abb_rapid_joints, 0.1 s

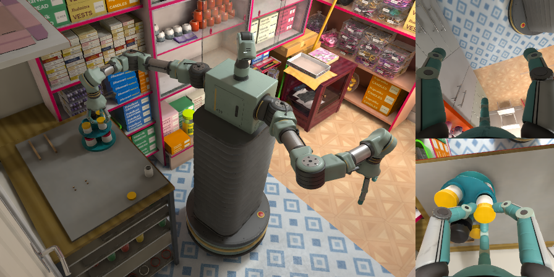R joints 83 76 -74 92 131 -123 14, 434 -518 177, 0 0 -100, 71 70 0, 33, tips 0 -24 145, 21 12 144, -22 12 145. L joints 102 41 70 115 36 120 71, 49 607 244, 0 0 -100, 0 -100 0, 142, tips 0 82 147, 71 -41 147, -71 -41 147. Torso joints 352. Base. Camera 1055 648 1270, -56 -44 -70, -64 77 3
T_ROB_R: MoveAbsJ [83.0,75.7,-73.8,91.6,131.5,-123.4,14.0], vmax, fine, tool0;
T_ROB_R: g_MoveTo 33.1;
T_ROB_R: Set_thumb [0.0,-24.4,144.7];
T_ROB_R: Set_index [20.9,11.6,144.2];
T_ROB_R: Set_middle [-22.3,11.9,145.4];
T_ROB_L: MoveAbsJ [102.3,40.9,69.9,114.7,35.8,119.6,71.3], vmax, fine, tool0;
T_ROB_L: g_MoveTo 142.1;
T_ROB_L: Set_thumb [0.0,82.0,146.6];
T_ROB_L: Set_index [71.1,-41.0,146.5];
T_ROB_L: Set_middle [-71.1,-41.0,146.5];
Set_torso [352.0];
Set_base [0.0,0.0,0.0];

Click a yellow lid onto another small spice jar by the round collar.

T_ROB_R: MoveAbsJ [80.9,75.8,-73.6,91.9,129.3,-120.5,12.4], vmax, fine, tool0;
T_ROB_R: g_MoveTo 17.9;
T_ROB_R: Set_thumb [0.0,3.7,130.1];
T_ROB_R: Set_index [-12.1,-6.9,120.5];
T_ROB_R: Set_middle [13.9,-8.2,119.7];
Set_base [0.1,-0.1,0.0];
